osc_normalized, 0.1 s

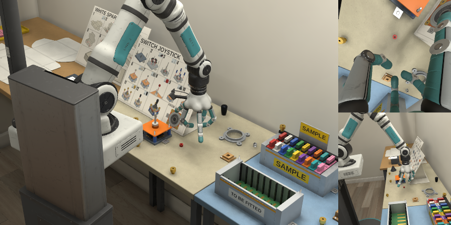R 510 -89 904, 0 0 -100, 85 -53 0, 29, tips 0 -22 133, 113 -37 129, 13 18 133, -13 18 133, -111 -36 131. Base. Camera -980 -1042 2034, 69 50 -52, 59 -81 0

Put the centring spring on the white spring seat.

[0.071, -0.114, -0.028, -0.003, 0.001, -0.275, 0.64, 0.000, 0.000, 0.000, 0.000, 0.000, 0.000, 0.000, 0.000, 0.000, 0.000, 0.000, 0.000, 0.000, 0.000, 0.000, 0.000, 0.000, 0.000]
